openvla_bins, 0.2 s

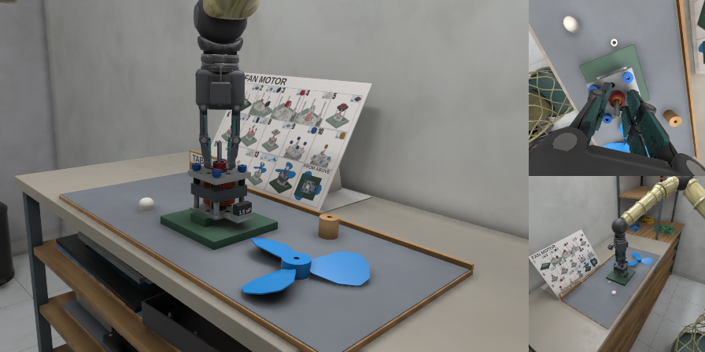R -79 -37 838, -3 97 26, 99 0 12, 28. Camera 326, 3 -97 -26

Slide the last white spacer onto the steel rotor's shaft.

128 117 125 128 128 128 65
